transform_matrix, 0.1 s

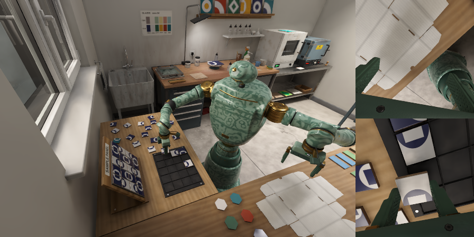R 555 -243 48, 0 0 -100, 58 82 0, 49. L 346 425 229, 0 0 -100, 0 -100 0, 110. Base. Camera 1080 282 847, -63 -51 -59, -64 77 2
right matrix: -0.817 0.577 -0.003 0.555 0.577 0.817 -0.001 -0.243 0.002 -0.002 -1.000 0.048; gripper: 0.049
left matrix: 1.000 -0.004 -0.003 0.346 -0.004 -1.000 0.004 0.425 -0.003 -0.004 -1.000 0.229; gripper: 0.110
base: 0.000 0.000 0.000

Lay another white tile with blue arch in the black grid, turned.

right matrix: -0.860 0.511 0.001 0.561 0.511 0.859 0.006 -0.222 0.002 0.006 -1.000 0.042; gripper: 0.039
left matrix: 1.000 -0.004 -0.003 0.346 -0.004 -1.000 0.003 0.425 -0.003 -0.003 -1.000 0.229
